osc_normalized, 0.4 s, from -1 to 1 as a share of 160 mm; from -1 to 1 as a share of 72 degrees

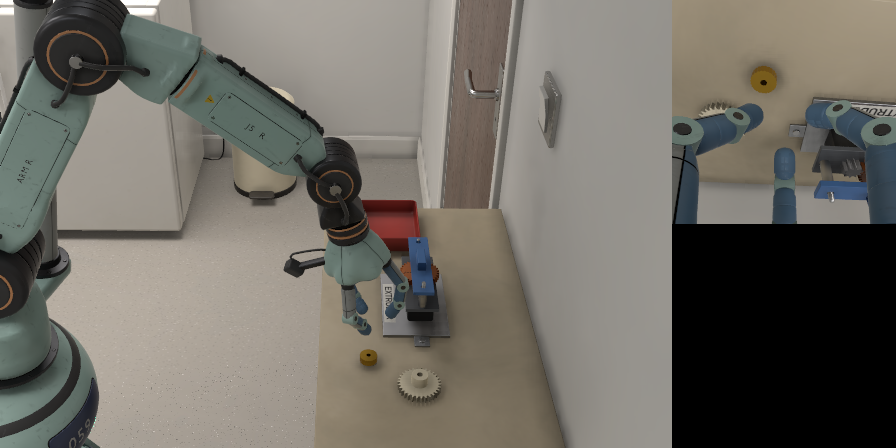R 472 145 77, 22 7 -97, 20 97 11, 38, tips 0 -27 146, 24 14 146, -23 14 146. Base. Camera 657 -823 890, -20 81 -55, 97 24 0

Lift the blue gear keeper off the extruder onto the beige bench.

[0.191, 0.463, 0.268, 0.188, -0.043, -0.417, 0.46, 0.000, 0.000, 0.000, 0.000, 0.000, 0.000, 0.000, 0.000, 0.000, 0.000, 0.000, 0.000]
